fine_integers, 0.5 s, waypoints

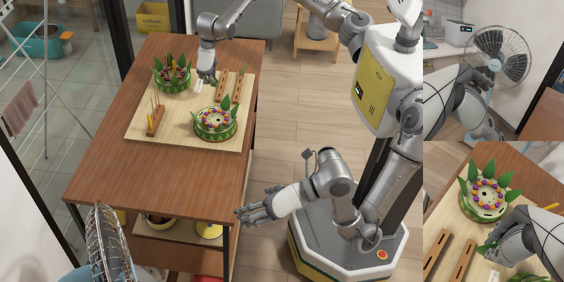R 610 -344 135, -19 -33 -93, 47 80 -38, 3, tips 17 41 135, 26 60 136, 7 61 135, -10 43 70. L 601 341 228, 50 -53 -68, -78 -62 -9, 104, tips 9 10 133, 25 -112 135, 7 -113 135, -11 -113 131. Camera 793 961 1155, -9 -68 -73, -99 16 -3
61009,-34423,13527,-7821,-28882,5674,313,1693,4112,13481,2579,5986,13575,668,6103,13544,-1044,4315,7004,60050,34078,22846,23673,-12005,10889,10370,877,992,13309,2489,-11244,13486,650,-11267,13528,-1137,-11324,13130

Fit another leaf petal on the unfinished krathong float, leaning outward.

63595,-30832,14061,-15485,-24553,4778,15,1689,4317,13430,2534,5908,13560,659,5950,13534,-1043,4319,7035,60043,34079,22857,23670,-12011,10889,10370,877,992,13309,2489,-11243,13485,650,-11267,13528,-1137,-11324,13129
